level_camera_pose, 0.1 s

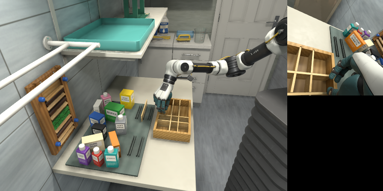R 95 598 805, 0 100 -4, -61 -3 -79, 15, tips 15 32 124, 23 62 125, 6 62 125, -10 41 66, -21 39 59. Base. Camera 696, -1 54 84, 100 2 0
R524650451500600496439497421015t500500500i500500500m500500500r500500500l500500500 B500500500

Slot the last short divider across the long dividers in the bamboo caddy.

R515650460498600496416496446016m500501500r500499500
